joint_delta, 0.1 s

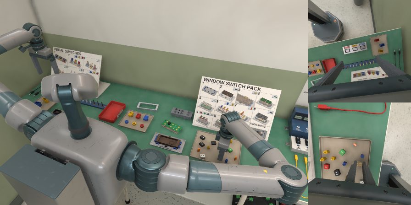R joints 79 74 -88 118 83 -84 -45, 480 -433 30, 0 0 -100, -100 0 0, 21. L joints 1 112 9 101 113 -94 13, 436 587 301, 0 0 -100, 0 100 0, 128. Torso joints 662. Base. Camera -295 -442 992, 69 34 -64, 42 -91 -3

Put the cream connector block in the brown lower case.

R524489514518522467547492 L499500500500500500500500
